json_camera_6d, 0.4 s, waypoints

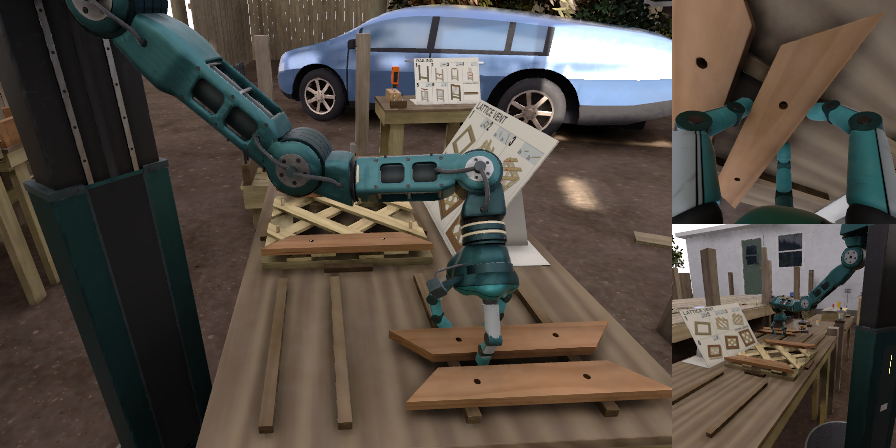R 210 169 650, 1 89 45, -4 -45 89, 67, tips 0 -49 152, 33 19 149, -33 19 151. Base. Camera 1321, -1 -90 -45
{"arm": {"position": [0.210, 0.169, 0.650], "rotation": [-0.999, 0.029, -0.032, -0.042, -0.445, 0.894], "gripper": 0.067, "thumb": [0.000, -0.049, 0.152], "index": [0.033, 0.019, 0.149], "middle": [-0.033, 0.019, 0.151]}, "base": [0.000, 0.000, 0.000]}

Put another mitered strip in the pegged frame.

{"arm": {"position": [0.210, 0.161, 0.646], "rotation": [-0.999, 0.030, -0.032, -0.042, -0.445, 0.894], "gripper": 0.045, "thumb": [0.000, -0.027, 0.148], "index": [0.018, 0.008, 0.144], "middle": [-0.018, 0.009, 0.145]}, "base": [0.000, 0.000, 0.000]}
